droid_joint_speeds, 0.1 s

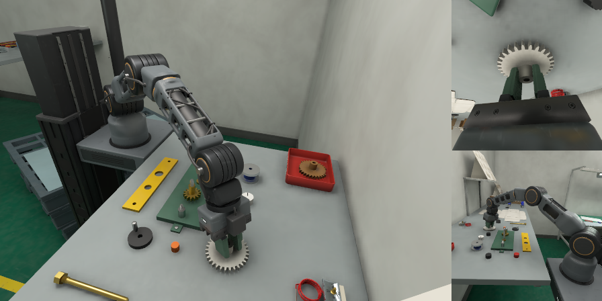R joints 39 54 57 0 54 0, 562 -409 31, 19 -16 -97, 63 78 0, 23. Torso joints 479. Base. Camera 621 -750 482, -19 83 -53, 97 25 5

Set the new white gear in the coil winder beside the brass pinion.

[-0.06, -0.55, 0.67, 0.02, -0.11, -0.07, 1.00, 0.000, 0.000, 0.000, 0.00]
